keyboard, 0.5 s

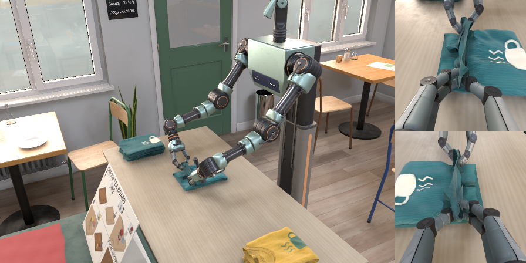R -111 992 1647, 29 71 -64, -91 -1 -42, 0, tips 0 -11 147, 12 6 147, -12 5 147. L -50 993 1514, -30 70 64, 91 0 41, 0, tips 0 6 146, 12 -6 147, -12 -6 148. Base. Camera 1035, -2 43 90, 100 4 0

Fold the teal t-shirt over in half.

R> a9 r2 s5 k2 j4 z2 thumb 0 -29 13 index 0 25 10 middle 0 27 10 L> a14 r2 s7 k2 j4 thumb 0 30 14 index 0 -24 10 middle 0 -25 11
